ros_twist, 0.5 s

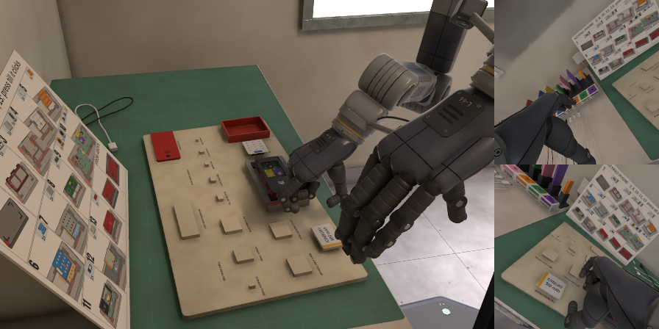R 439 -20 842, 1 3 -100, 100 1 1, 30, tips 15 16 108, 16 79 108, 6 43 74, -10 41 65, -21 39 60. L 477 261 1049, 0 0 -100, -100 0 0, 96, tips 15 12 123, 21 -106 124, 4 -106 125, -13 -107 122, -28 -104 102. Base. Camera 720 571 1350, -23 -81 -54, -96 27 0

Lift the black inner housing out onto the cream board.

right_twist: {linear: {x: 0.035, y: -0.210, z: 0.006}, angular: {x: -0.06, y: 0.03, z: 0.01}}
right_gripper: {position: 0.031}
right_thumb: {thumb_x: 0.000, thumb_y: 0.000, thumb_z: 0.000}
right_index: {index_x: 0.000, index_y: 0.000, index_z: 0.000}
right_middle: {middle_x: 0.000, middle_y: 0.000, middle_z: 0.000}
right_ring: {ring_x: 0.000, ring_y: 0.000, ring_z: 0.000}
right_little: {little_x: 0.000, little_y: 0.000, little_z: 0.000}
left_twist: {linear: {x: 0.000, y: 0.000, z: 0.000}, angular: {x: 0.00, y: 0.00, z: 0.00}}
left_gripper: {position: 0.096}
left_thumb: {thumb_x: 0.000, thumb_y: 0.000, thumb_z: 0.000}
left_index: {index_x: 0.000, index_y: 0.000, index_z: 0.000}
left_middle: {middle_x: 0.000, middle_y: 0.000, middle_z: 0.000}
left_ring: {ring_x: 0.000, ring_y: 0.000, ring_z: 0.000}
left_little: {little_x: 0.000, little_y: 0.000, little_z: 0.000}
cmd_vel: {linear: {x: 0.000, y: 0.000}, angular: {z: 0.000}}
